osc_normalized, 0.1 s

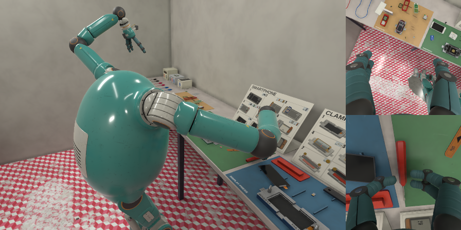R 521 -316 18, -1 1 -100, 28 96 1, 26, tips 0 -22 129, 12 21 131, -12 21 131. L 311 500 477, 42 5 -91, 14 -99 1, 126, tips 0 75 145, 12 -74 147, -12 -74 147. Base. Camera -296 -726 626, 53 74 -42, 81 -59 -2

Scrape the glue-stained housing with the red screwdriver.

[0.003, -0.001, -0.034, 0.000, 0.000, 0.000, 0.59, 0.000, 0.000, 0.000, 0.000, 0.000, 0.000, 0.000, 0.000, 0.000, 0.000, 0.000, 0.000, 0.000, 0.000, 0.000, -1.00, 0.000, 0.000, 0.000, 0.000, 0.000, 0.000, 0.000, 0.000, 0.000, 0.000, 0.000, 0.000]
